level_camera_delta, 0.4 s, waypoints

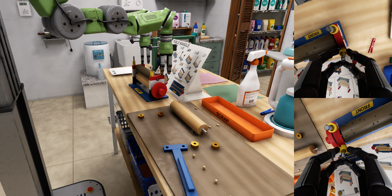R 91 288 992, 1 100 0, -2 0 100, 16, tips 18 -14 146, 18 18 147, -18 8 147, -18 -7 147. L -13 289 1221, 1 100 0, -3 0 100, 13, tips 19 14 147, 18 -16 146, -18 -7 146, -18 6 146. Base. Camera 443, -1 40 91, 100 1 0

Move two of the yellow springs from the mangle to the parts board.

R500498500500500500484t500515494i500478491m500480489r500520489 L500498500500500500487t500485493i500519492m500518490r500482490 B500500500
